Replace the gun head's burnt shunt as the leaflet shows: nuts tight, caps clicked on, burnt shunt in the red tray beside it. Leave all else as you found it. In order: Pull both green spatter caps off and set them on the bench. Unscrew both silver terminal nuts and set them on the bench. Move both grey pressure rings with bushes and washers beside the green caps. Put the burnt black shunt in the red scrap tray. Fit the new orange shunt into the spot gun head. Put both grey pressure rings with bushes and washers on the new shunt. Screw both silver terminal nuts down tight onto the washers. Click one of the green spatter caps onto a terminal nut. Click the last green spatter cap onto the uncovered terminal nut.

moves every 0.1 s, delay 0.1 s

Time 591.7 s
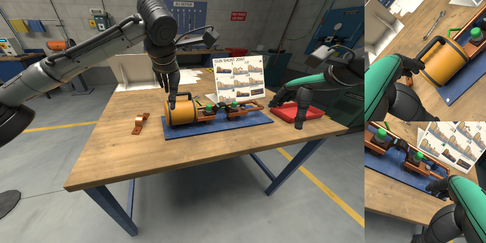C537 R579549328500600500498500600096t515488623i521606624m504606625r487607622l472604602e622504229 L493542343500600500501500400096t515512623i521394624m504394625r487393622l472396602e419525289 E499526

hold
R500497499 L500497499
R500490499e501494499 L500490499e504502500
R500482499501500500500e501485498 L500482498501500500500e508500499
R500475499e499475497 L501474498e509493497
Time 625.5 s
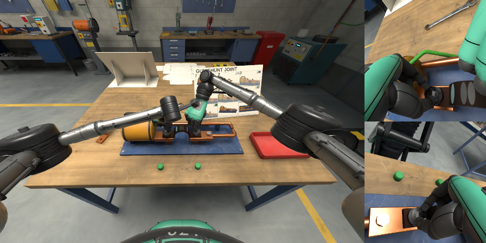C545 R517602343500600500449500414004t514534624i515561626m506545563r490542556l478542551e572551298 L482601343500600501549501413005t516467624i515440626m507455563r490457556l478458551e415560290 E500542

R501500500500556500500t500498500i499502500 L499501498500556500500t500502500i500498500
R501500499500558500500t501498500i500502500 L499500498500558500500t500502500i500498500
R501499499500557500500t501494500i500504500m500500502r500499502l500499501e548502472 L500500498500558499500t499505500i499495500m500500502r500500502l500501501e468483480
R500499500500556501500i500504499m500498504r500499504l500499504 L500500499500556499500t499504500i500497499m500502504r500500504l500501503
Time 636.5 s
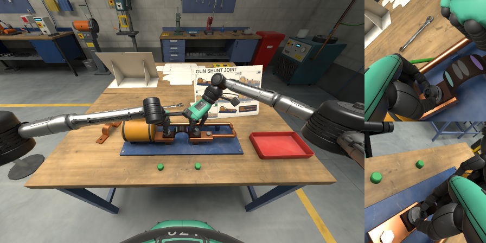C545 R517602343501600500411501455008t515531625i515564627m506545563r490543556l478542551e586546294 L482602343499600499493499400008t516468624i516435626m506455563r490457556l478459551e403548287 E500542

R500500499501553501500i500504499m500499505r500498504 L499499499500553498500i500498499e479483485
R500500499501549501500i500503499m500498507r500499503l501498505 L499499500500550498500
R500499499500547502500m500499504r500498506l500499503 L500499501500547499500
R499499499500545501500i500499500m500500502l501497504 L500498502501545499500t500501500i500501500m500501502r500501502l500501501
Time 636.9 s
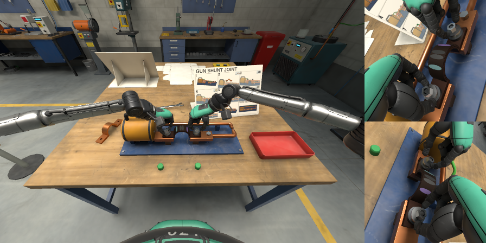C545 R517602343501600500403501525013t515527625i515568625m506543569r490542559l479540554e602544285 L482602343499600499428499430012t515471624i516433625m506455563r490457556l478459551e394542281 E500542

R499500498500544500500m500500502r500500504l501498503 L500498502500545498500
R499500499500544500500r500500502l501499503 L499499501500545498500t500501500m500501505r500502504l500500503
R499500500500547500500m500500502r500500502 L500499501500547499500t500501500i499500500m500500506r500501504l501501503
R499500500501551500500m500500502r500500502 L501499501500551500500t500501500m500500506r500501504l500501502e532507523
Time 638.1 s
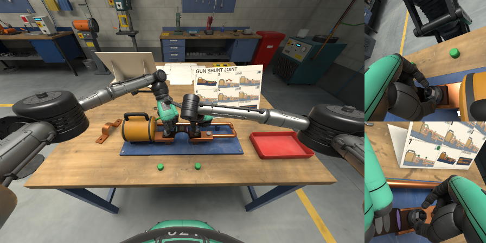C545 R517602343499600500556500583013t515527625i515567626m506543574r490540566l479538559e585549294 L483601343501600500461501592013t515473624i515433625m507457573r490460566l479462558e430544300 E500542

L499500499l500500501
hold
hold
R500500500500507500500t500503500i500497500 Lt500498500i500501500
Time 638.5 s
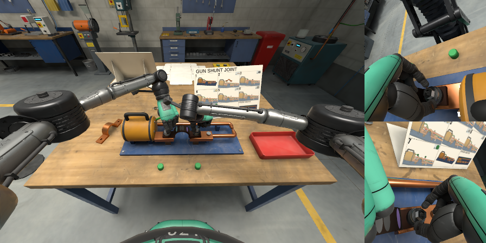C545 R517602343500600500556500583013t515527625i515567626m506543574r490540566l479538559e584549295 L483601343500600500462500592013t515473624i515433625m507457574r490460566l478461559e431543300 E500542

R500500500500513500500t500506500i500495500 L500500500t500496500i500504500
R499500500500511500500i500494500 L500500500500499500500t500496500
R499500500t500505500i500494500 Lt500496500i500504500
R500500500500499500500t500505500i501494500 L500500500500498500500t500496500i500504500
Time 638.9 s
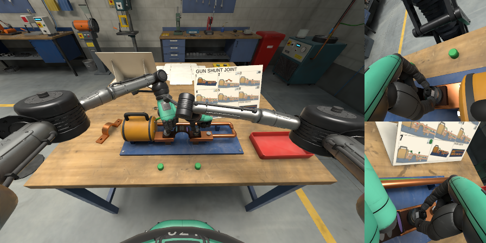C545 R517602343500600500566500575006t515532625i515562626m506543574r490540566l479538559e581550296 L483601343500600500461500592007t515469624i515436625m507457574r490460566l478461559e431544300 E500542

R500500500500496500500t501504499i501496499 L500500500500496500500t500496500i500499500
R500500500500490500500t501510496i502490496m500501498r500500498l500501499 L500499500500490500500t500496500i500499500
R500500500500482500500t502516494i503484494m500500497r500500497l501500497e516493495 L500500500500482500500t500497499i501505499
R500500500500466500500t502517494i503483494m500500497 L500500499500467500500t501491497i502512497m500500498r500500498l501499498
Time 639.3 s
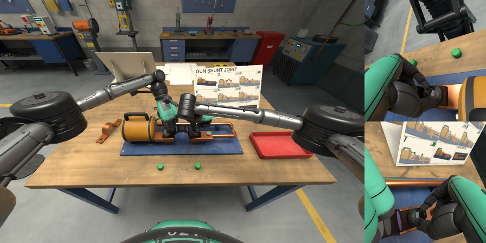C545 R517602343500600500559500581004t515533624i516560625m506544573r490541565l479539559e582550295 L483601343500600500452500588005t515466625i515436625m507456574r490460566l478461559e429544300 E500542

R500499500500452501500m500500497r500500497l501500497 L499500498500453500500t502485494i503518494m500500497r500500497e452501483
R500499500500445501500t502517494i502484494m500500497r500500497e544487477 L499500499500446499500t502484494m500500497l501499497
R500500499500443501500m500500497l500500498 L499500499500444499500t503483494m500500497r500500497
R500500499500442500500m500500497r500500497l500500498 L499500499501444499500m500500497r500500497l500500498
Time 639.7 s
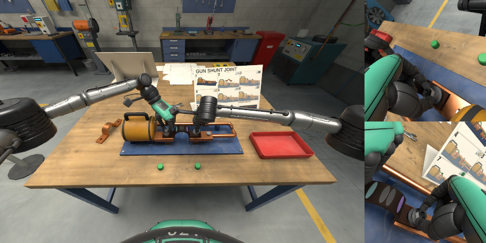C545 R517602343500600499498501600003t515533624i516560625m507544569r491540561l479539555e596546289 L483601343499600500409500542003t514466624i516439625m507456571r490460563l479460557e413544294 E500542

R501500499500443501500e524485483 L499500499501445499500m500500497r500500497l500500498
R501500500500448501500m500500497r499500497l500501498 L499499499500450499500m500500497r500500497l500500498e470485479
R501499501500454501500 L499500499500455499500
R501499501500457501500m500500497r500501498 L499500498500458499500t504484495m500500497r500499497l500499498
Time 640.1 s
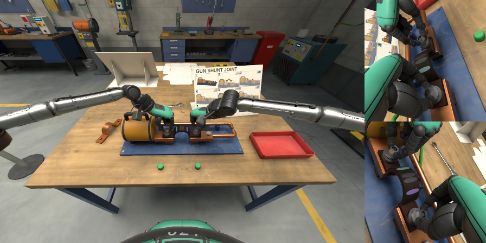C545 R517602342501600500430501571003t515534624i516560625m507544565r490540558l479539553e605540283 L482601343500600499404499471003t514465624i516439625m507456567r490460560l479460554e398541284 E500542

R501499501500458501500i503483494m500501498l500501499 L500500498500459500500e491496492
R500500501499458501500 L500501498500459500500i502517494m500500497l500499498
R500500501499455501500m500501499r499501499l500501499 L500501499500456501500t503486495m500499498r499499499
R500499500499450501500 L500501499500451501500
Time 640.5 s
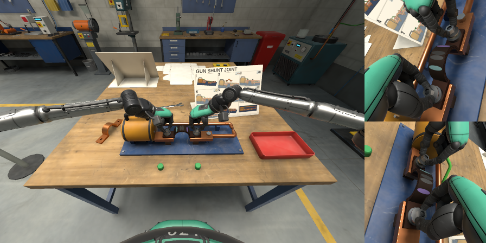C545 R517602343501600500402501520004t516534624i516560625m507545563r490541557l478541551e604541284 L482601343501600500436500423002t515464624i516438625m507456564r491459557l478459552e394539281 E500542

R500499500499445500500 L501501500500447501500
R500500500499443500500t500516495r500502499l500501500e453503527 L501501500500445501500t503486495m500499499r500499499l500499499e530508523
R500499500499442500500 L500500501500444502500
R500499500499442500500e443492524 L500500501500444502500
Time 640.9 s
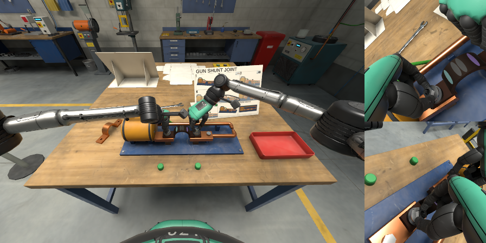C545 R517602343500600501415500448004t516534624i516561626m507545563r490543556l478542551e590545293 L483601343501600500504500400003t516465624i516438625m507455563r490458556l478458551e401542287 E500542

R500499500499454500500 L500500501501455502500
R500499500499476499500 L500500501501476502500
R500499500500492499500 L500500501500492502500
hold
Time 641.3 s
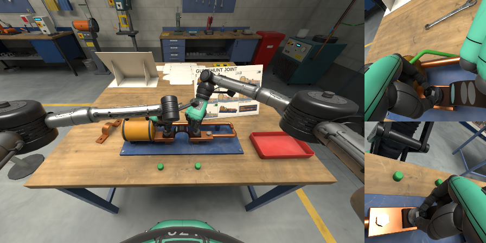C545 R517602343500600500451500413004t515534624i516561626m507545563r490543556l478542551e573543300 L483601343501600501551500414004t516466624i516440625m507455562r490458556l478458551e414546294 E500542

hold
R500499500499501500500t501512496i502487495 L500500500500501500500t501488496i501512496
R500499500500506500500t500504499i500495499 L500500500500506500500t500496499i500504499
R500500500500524500500t500499500i500501500 L500501500500524500500t500501500i500499500e480492491
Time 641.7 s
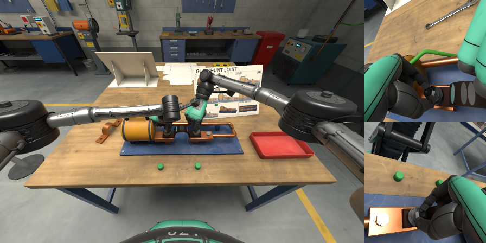C545 R517602343500600500451500413004t515534624i516561626m507545563r490543556l478542551e572543300 L483601343500600500551500414004t516466624i515439625m507455562r490458556l478458551e414546294 E500542

R500500500500543499500t500499500i500501500 L499501499500544500500t500501500
R501500500500554500500t500498500i500501500e552500479 L499500498500556499500t500502500i500498500
R500500499500557500500t501498500i500501500 L499499498500558499500t500502500i500498500
R500499499500554501500t501495500i500504500m500499502r500499501l500499501 L499499498500555499500t500503500i501497500
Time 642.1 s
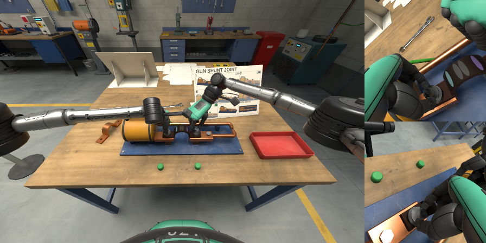C545 R517602343501600500411501454008t515532624i516564626m507545563r490543556l478542551e586544295 L482602343500600500493500400009t516469624i515436625m507455562r490458556l478458551e403543288 E500542

R500500499500551501500t500495500i499504499m500499506r500500503l500500503e537490477 L500500499500552499500e480486485
R500499499501547501500i499502499m500498507r500499504l500499504 L499499500500548498500
R500499499501544501500m500499507r500498507l501497504 L499498501500544498500
R499500499500541501500m499500505l501498505 L499498501500542499500t499501500i499501500m500501504r500502502l500501501
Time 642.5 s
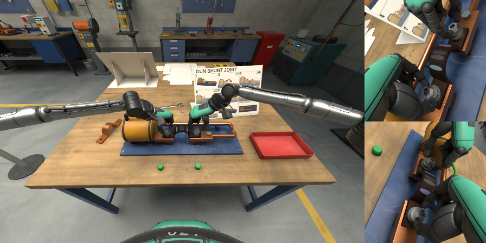C545 R517602343501600500402501522013t515527624i515567625m507543569r490542559l478541554e601540286 L482602343499600500430499428012t516471624i516433625m507455562r490458556l478458551e394538282 E500542

R499500499500540501500r500500503 L500498502501541499500
R499500499500540500500m500500502r500500502 L500499502500541499500t500501500r500501502l500501501e512507510
R499500499500542500500m500500502r500500502l501500502 L500500501500543499500l501500501
R499499500500546500500 L500499501500547500500r500499501l501500501e525509519
